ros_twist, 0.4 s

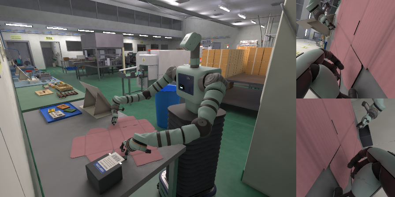R 602 -177 7, 42 16 -89, -1 98 17, 28, tips 13 11 91, 13 68 91, 5 37 62. L 600 190 7, 42 -15 -89, -1 98 -17, 28, tips 13 -11 91, 13 -67 91, 5 -37 63. Base. Camera 701 859 545, -34 -89 -31, -93 36 -1

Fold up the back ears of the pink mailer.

right_twist: {linear: {x: 0.000, y: 0.002, z: -0.015}, angular: {x: 0.00, y: 0.00, z: 0.00}}
right_gripper: {position: 0.029}
right_thumb: {thumb_x: 0.000, thumb_y: 0.000, thumb_z: 0.000}
right_index: {index_x: 0.000, index_y: 0.000, index_z: 0.000}
right_middle: {middle_x: 0.000, middle_y: 0.000, middle_z: 0.000}
left_twist: {linear: {x: -0.002, y: 0.000, z: -0.015}, angular: {x: 0.00, y: 0.00, z: 0.00}}
left_gripper: {position: 0.028}
left_thumb: {thumb_x: 0.000, thumb_y: 0.000, thumb_z: 0.000}
left_index: {index_x: 0.000, index_y: 0.000, index_z: 0.000}
left_middle: {middle_x: 0.000, middle_y: 0.000, middle_z: 0.000}
cmd_vel: {linear: {x: 0.000, y: 0.000}, angular: {z: 0.000}}
